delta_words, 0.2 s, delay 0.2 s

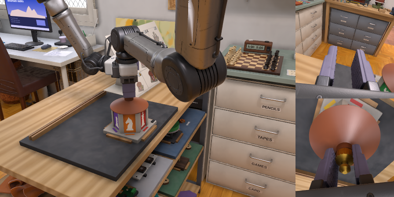R -68 353 791, 0 100 0, 15 0 -99, 25. L -57 327 966, 96 0 -28, -28 0 -96, 26. Base. Camera 513, -1 43 90, 100 2 0

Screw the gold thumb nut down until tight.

R right 0 tipaway 0 open 15 L right 0 B500500500
